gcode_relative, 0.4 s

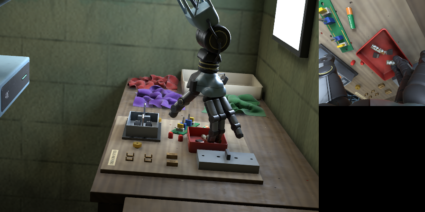R 678 274 862, -4 6 -100, 66 -75 -7, 152, tips 0 -113 163, 30 126 155, 0 73 179, -30 73 179. Camera 444 -1261 1326, 7 96 -26, 100 -5 7

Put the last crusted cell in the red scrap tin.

G91 G1 X0.1 Y-0.1 Z-10.8
